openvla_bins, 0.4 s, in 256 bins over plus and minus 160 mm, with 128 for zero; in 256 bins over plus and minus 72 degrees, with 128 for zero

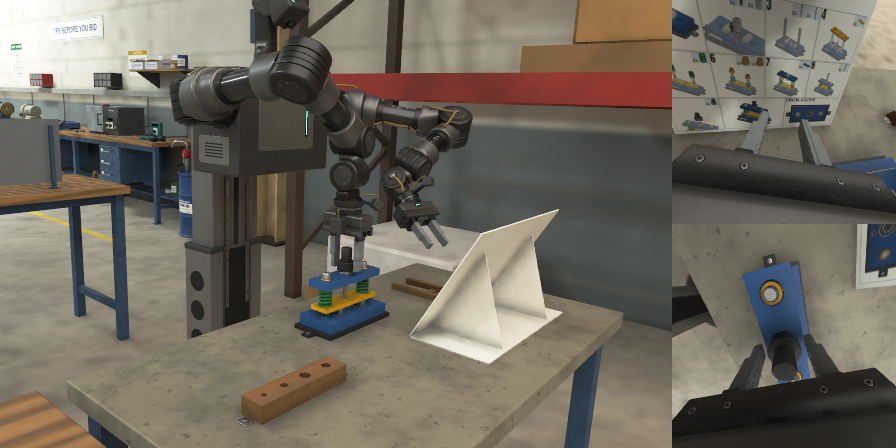R 24 92 1336, -4 98 20, 76 16 -63, 55. L 249 45 1434, 44 72 -54, -83 9 -55, 42. Camera 506, 4 -98 -21

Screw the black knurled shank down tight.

129 128 128 131 46 111 129 128 128 128 128 128 128 97
